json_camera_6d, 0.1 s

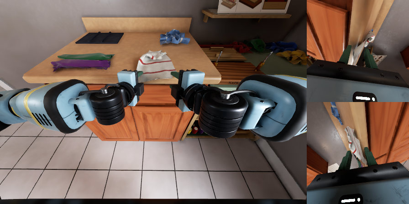R 75 -78 373, -26 -48 84, 1 87 50, 39. L -54 -94 421, 26 -50 83, 1 -85 -52, 40. Base. Head 0 49. Camera 1156, 0 -66 -75
{"right": {"position": [0.075, -0.078, 0.373], "rotation": [0.967, -0.133, 0.219, 0.005, 0.865, 0.501], "gripper": 0.039}, "left": {"position": [-0.054, -0.094, 0.421], "rotation": [-0.966, -0.145, 0.215, 0.012, -0.854, -0.520], "gripper": 0.040}, "base": [0.000, 0.000, 0.000], "head": [0.001, 0.848]}

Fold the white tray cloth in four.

{"right": {"position": [0.075, -0.078, 0.373], "rotation": [0.967, -0.133, 0.219, 0.005, 0.865, 0.501], "gripper": 0.039}, "left": {"position": [-0.054, -0.096, 0.420], "rotation": [-0.966, -0.145, 0.215, 0.012, -0.854, -0.521], "gripper": 0.021}, "base": [0.000, 0.000, 0.000], "head": [0.003, 0.848]}
